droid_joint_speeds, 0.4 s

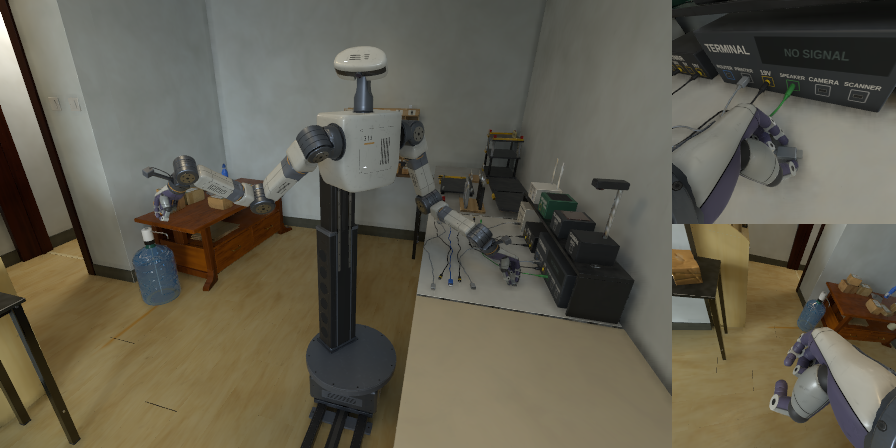R joints -44 15 103 109 8 -106 87, -191 -692 288, 5 -33 -94, -99 -13 0, 11, tips 17 28 106, 17 66 108, 7 43 74, -10 40 66, -21 39 59. L joints 2 25 -16 92 -18 -70 113, 526 367 18, 44 -8 -90, -19 -98 0, 13, tips 15 -27 125, 15 -67 125, 7 -43 74, -10 -41 66, -22 -40 59. Torso joints 830. Base. Camera 1029 -828 719, -75 54 -39, 59 81 -1

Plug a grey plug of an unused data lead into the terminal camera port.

[0.00, 0.00, 0.00, 0.00, 0.00, 0.00, 0.00, 0.88, 0.000, 0.000, 0.000, 0.000, 0.000, 0.000, 0.000, 0.000, 0.000, 0.000, 0.000, 0.000, 0.000, 0.000, 0.000, -0.01, 0.01, 0.01, 0.08, 0.02, -0.06, -0.03, 0.86, 0.000, 0.000, 0.000, 0.000, -0.002, -0.001, 0.000, 0.000, 0.000, 0.000, 0.000, 0.000, 0.002, 0.002, 0.002, 0.000, 0.000, 0.000, 0.000]
